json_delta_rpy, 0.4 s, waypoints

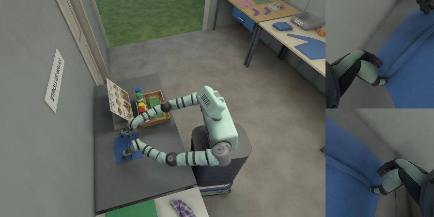R 745 -148 26, 0 0 -100, 100 -8 0, 41, tips 13 13 104, 18 66 105, 3 66 105. L 716 37 25, -1 0 -100, -99 -11 1, 40, tips 13 -13 105, 17 -66 106, 4 -66 105. Base. Camera 408 690 1356, 0 -64 -77, -99 8 -7

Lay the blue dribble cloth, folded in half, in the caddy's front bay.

{"right": {"position": {"x": -2.2, "y": -0.1, "z": 0.5}, "rotation": {"roll": 0.1, "pitch": 0.0, "yaw": 0.0}, "grip": 0.56, "thumb": {"thumb_x": 0.1, "thumb_y": -1.9, "thumb_z": -0.1}, "index": {"index_x": 0.0, "index_y": 1.3, "index_z": -0.1}, "middle": {"middle_x": 0.0, "middle_y": 1.3, "middle_z": -0.1}}, "left": {"position": {"x": -2.4, "y": -0.5, "z": 0.5}, "rotation": {"roll": 0.0, "pitch": 0.0, "yaw": -0.1}, "grip": 0.56, "thumb": {"thumb_x": 0.0, "thumb_y": 3.2, "thumb_z": -0.1}, "index": {"index_x": 0.0, "index_y": -2.6, "index_z": -0.1}, "middle": {"middle_x": 0.0, "middle_y": -2.6, "middle_z": -0.1}}, "base": {"forward": 0.1, "left": 0.0, "turn_left": 0.0}}
